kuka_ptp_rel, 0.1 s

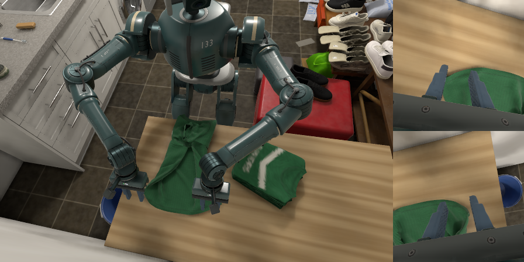R joints 103 21 -112 72 -89 64 52, 626 -119 943, 35 1 -94, 1 -100 0, 38. L joints 100 27 -107 77 -95 67 54, 617 146 946, 35 -1 -94, 2 -100 1, 36. Torso joints 366. Base. Camera 759 190 1738, -46 -16 -87, -19 98 -8

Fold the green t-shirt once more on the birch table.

R: PTP_REL {A1 -0.45, A2 0.04, A3 -0.08, A4 0.16, A5 0.50, A6 0.56, A7 1.95}
L: PTP_REL {A1 -0.73, A2 -0.12, A3 0.13, A4 -0.73, A5 1.10, A6 0.81, A7 1.61}
